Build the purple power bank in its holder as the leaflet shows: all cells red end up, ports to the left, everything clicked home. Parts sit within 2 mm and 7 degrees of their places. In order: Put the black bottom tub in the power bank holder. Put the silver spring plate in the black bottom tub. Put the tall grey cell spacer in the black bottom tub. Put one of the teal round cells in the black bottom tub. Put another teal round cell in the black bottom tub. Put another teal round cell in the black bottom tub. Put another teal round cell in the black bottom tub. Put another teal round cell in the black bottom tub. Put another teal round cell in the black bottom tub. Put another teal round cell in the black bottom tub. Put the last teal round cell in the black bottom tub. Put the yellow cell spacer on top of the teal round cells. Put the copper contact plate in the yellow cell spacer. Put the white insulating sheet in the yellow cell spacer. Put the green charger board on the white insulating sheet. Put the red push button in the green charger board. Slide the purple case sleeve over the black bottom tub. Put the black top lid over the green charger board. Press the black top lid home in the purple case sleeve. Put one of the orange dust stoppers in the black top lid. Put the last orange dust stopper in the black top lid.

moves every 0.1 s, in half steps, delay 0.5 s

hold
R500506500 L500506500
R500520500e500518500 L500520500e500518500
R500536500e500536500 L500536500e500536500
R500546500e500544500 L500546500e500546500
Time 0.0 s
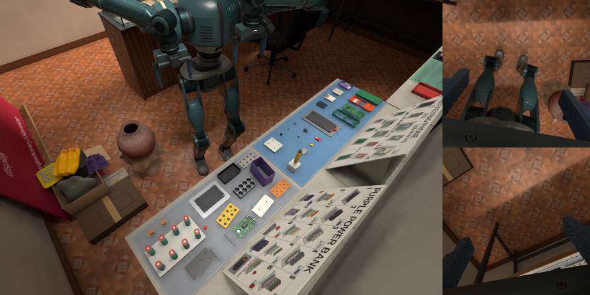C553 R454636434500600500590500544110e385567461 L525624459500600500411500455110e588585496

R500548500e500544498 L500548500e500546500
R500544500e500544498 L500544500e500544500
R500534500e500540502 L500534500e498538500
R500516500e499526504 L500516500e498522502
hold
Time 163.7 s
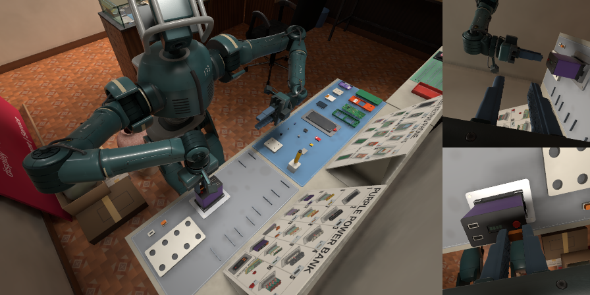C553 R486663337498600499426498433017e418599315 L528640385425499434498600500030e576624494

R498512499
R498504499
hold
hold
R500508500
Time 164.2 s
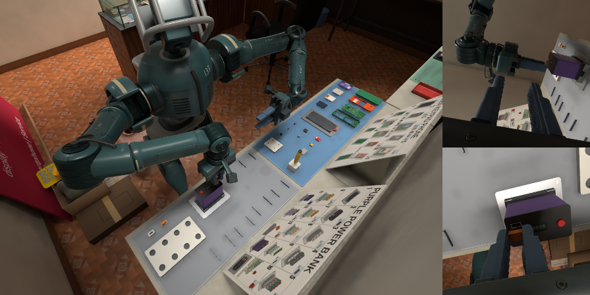C553 R495666342498600499425498433017e426600315 L528640385425499434498600500030e576624494

R502514501501500498500
R502516501
R501514498
hold
hold
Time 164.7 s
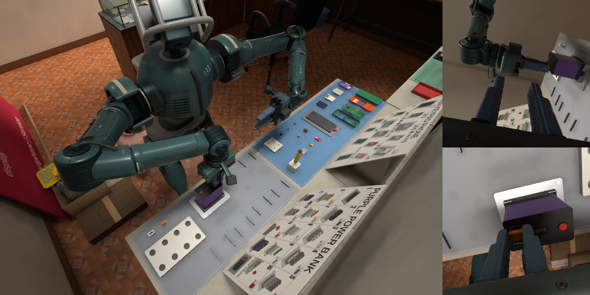C553 R495668342498600499426498433017e426600314 L528640385425499434498600500030e576624494

hold
R500502500500500500515
R500502500500500500509
hold
hold
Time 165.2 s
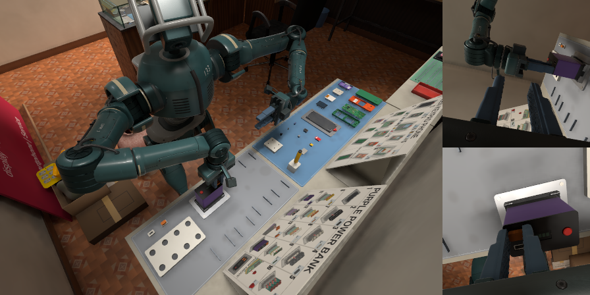C553 R495670342499600499426499433017e426602314 L528640385425499434498600500030e576624494

hold
R500500500
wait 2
R500488500
R496476498
R484472491
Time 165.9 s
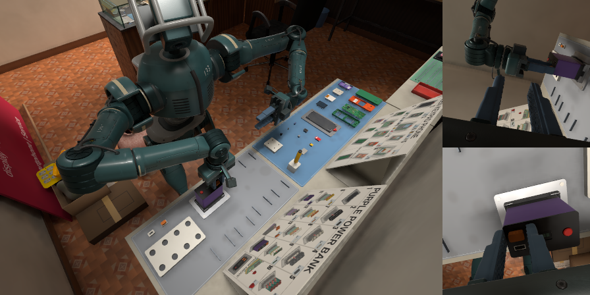C553 R495671342499600499426499433026e426602314 L528640385425499434498600500030e576624494

R468478483500500500505
R445488471e435500499
R427498458500498500503
R416508453
R414514453499500502500
R415522451
R416530452
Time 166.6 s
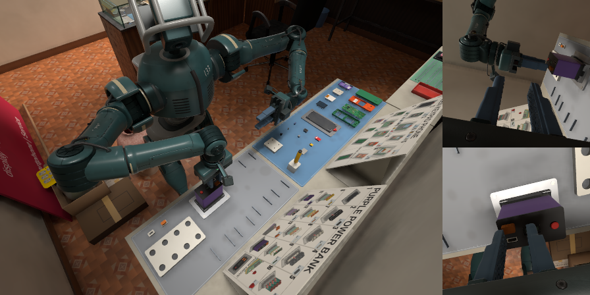C553 R490665340499600499426499433030e417600314 L528640385425499434498600500030e576624494

R419540455
R424550459500500500504
R437560465
R450568471
R469562482499500502497
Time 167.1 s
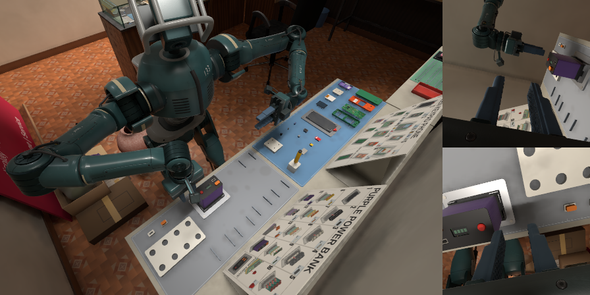C553 R467669326499600499426499433029e390611317 L528640385425499434498600500030e576623494

R486548492
R497528497
R500512500
R500504500
hold
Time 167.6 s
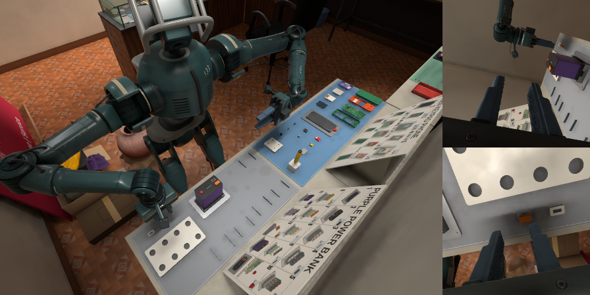C553 R450684317499600500426499433033e375622323 L528640385425499434498600500030e576623494

hold
hold
R502508501
R502516501e501494498
R500516500
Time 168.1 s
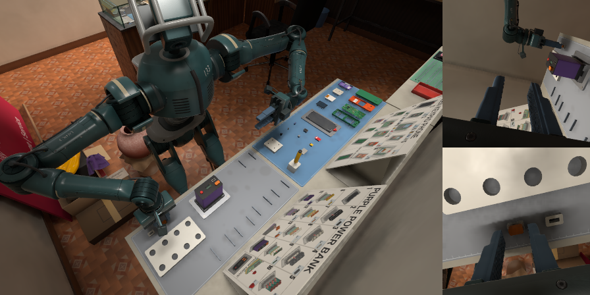C553 R449690316498600499426499433030e375622323 L528640385425499434498600500030e576623494

R501510498
hold
hold
R499500502500500500479
hold
R500500500
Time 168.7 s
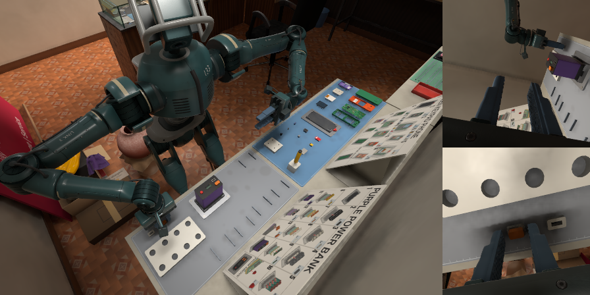C553 R449692316498600499426498433030e376622323 L528640385425499434498600500030e576623494

hold
hold
hold
R500474500
R504446502
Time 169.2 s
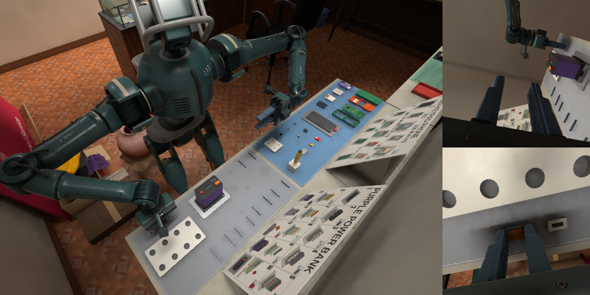C553 R449693316498600499426498433017e376622323 L528640385425499434498600500030e576623494

R515428511
R530424522
R549428533
R565436545e565446472
R576448551e580440472
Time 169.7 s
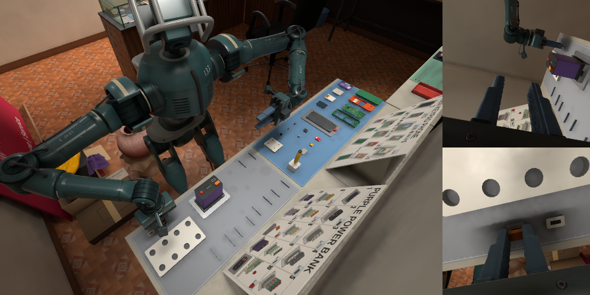C553 R449687316499600499426499433017e375621323 L528640385425499434498600500030e576623494

R580456556e589444477
R581464558e596450482
R584472557e600454488
R584482557501502498500e601462495
R578492555e598470502
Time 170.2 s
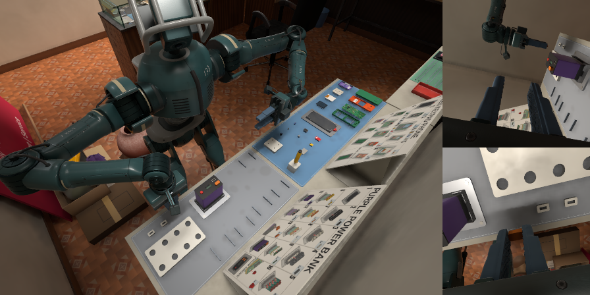C553 R466668328498600499426498433017e389610318 L528640385425499434498600500030e576624494

R562506543
R541518527
R520522513
R505518502
R500512500
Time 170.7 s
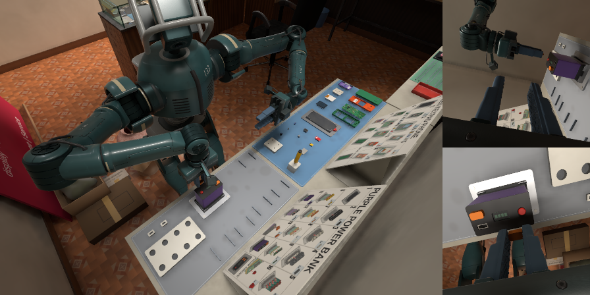C553 R486662342498600499425498434017e416598315 L528640385425499434498600500030e576624494

R498508499
hold
R500502500
hold
hold
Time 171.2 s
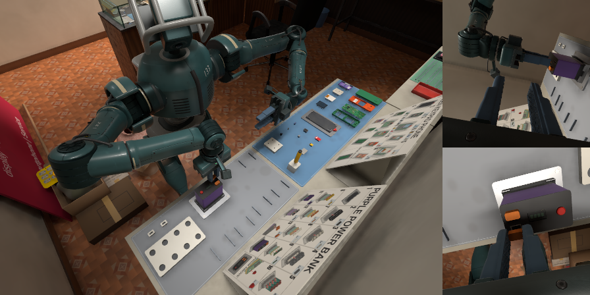C553 R491667346499600499425499434017e424599315 L528640385425499434498600500030e576624494

R500502500
R502506501
R501508503
R500508500
R500510500
R500512500
R500508500
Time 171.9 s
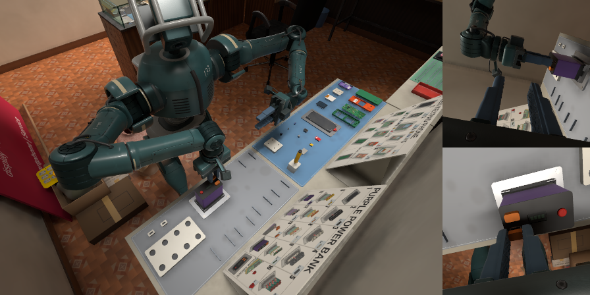C553 R491668346499600499425499434017e424599315 L528640385425499434498600500030e576624494

hold
hold
R500502500499498502515
R500502500499498502509
R500502500500500500500
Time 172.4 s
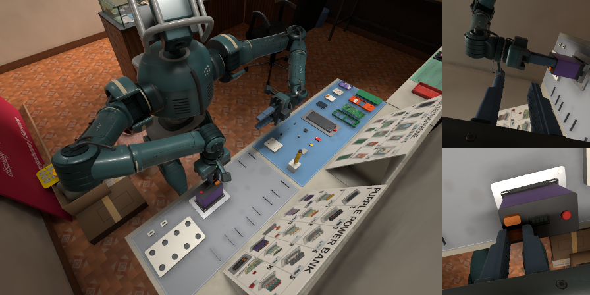C553 R491670346499600499425499434017e425600314 L528640385425499434498600500030e576624494

hold
hold
hold
R500476500
R500450500500500500527
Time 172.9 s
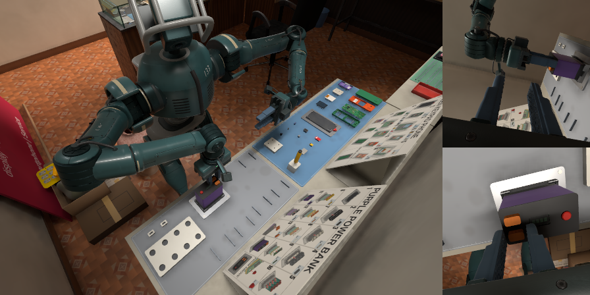C553 R492671346498600498426498433026e425600314 L528640385425499434498600500030e576624494

R500424500
R500412500500500500530
R500422500
R500444500e492474512
R500472500
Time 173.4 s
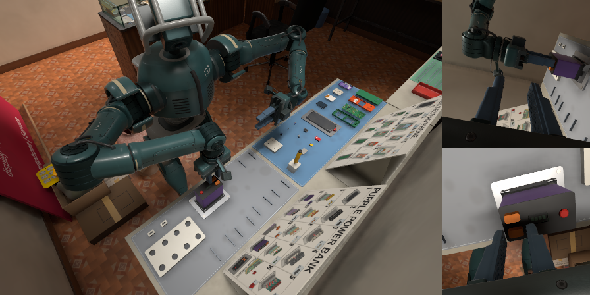C553 R491665346499600498426498433030e424598315 L528640385425499434498600500030e576624494

hold
hold
hold
R500500500
hold
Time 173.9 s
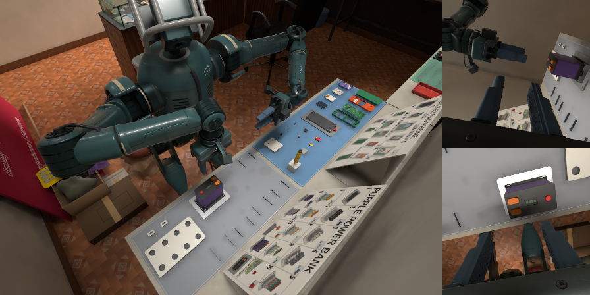C553 R491648346499600498426498433060e422591318 L528640385425499434498600500030e576624494

hold
hold
hold
hold
hold
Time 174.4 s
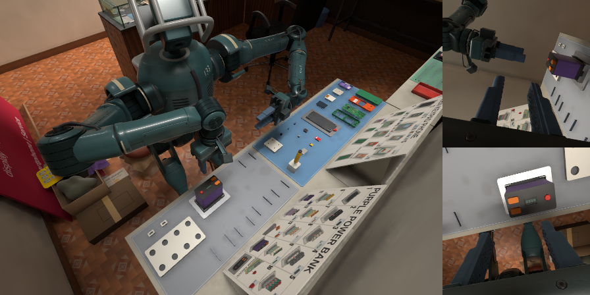C553 R491648346499600498426498433060e422591318 L528640385425499434498600500030e576624494

hold
hold
hold
hold
hold
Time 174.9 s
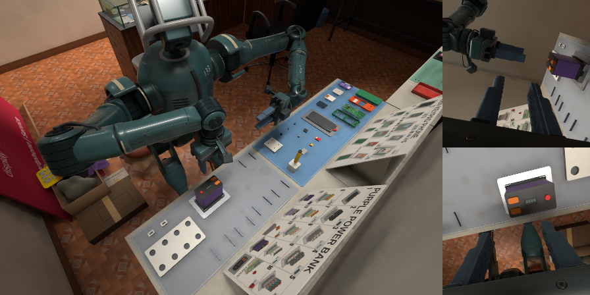C553 R491648346499600498426498433060e422591318 L528640385425499434498600500030e576624494

done
